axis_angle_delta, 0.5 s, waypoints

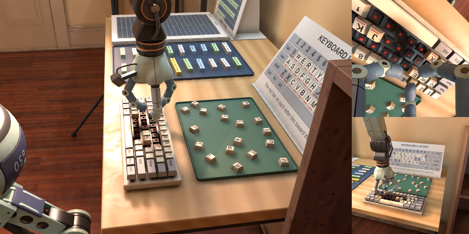R 341 56 39, 0 1 -100, -16 99 1, 27, tips 0 -21 133, 19 10 133, -19 11 132. Base. Camera 325 -637 480, 8 83 -55, 100 -9 1

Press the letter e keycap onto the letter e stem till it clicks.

position: -0.3 0.6 0.0; gripper: 1.0; thumb: 0.0 1.0 0.0; index: -0.7 -0.4 0.0; middle: 0.7 -0.5 0.0
base: 0.0 0.0 0.0
